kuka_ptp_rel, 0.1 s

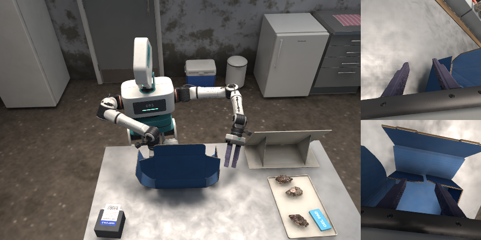R joints 120 3 -116 66 -53 83 -29, 514 -10 90, 0 0 -100, -99 13 0, 73. L joints 118 74 -113 89 110 -51 40, 600 391 114, 62 -34 -70, 27 -75 60, 60. Torso joints 203. Base. Camera 1539 -30 1333, -74 12 -66, 17 98 -2

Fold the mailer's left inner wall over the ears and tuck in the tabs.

R: PTP_REL {A1 -0.01, A2 0.04, A3 -0.01, A4 0.06, A5 -0.01, A6 -0.05, A7 0.00}
R: GRIP(74.7)
L: PTP_REL {A1 0.82, A2 -0.81, A3 -1.85, A4 3.74, A5 -3.40, A6 2.24, A7 5.51}
L: GRIP(63.1)
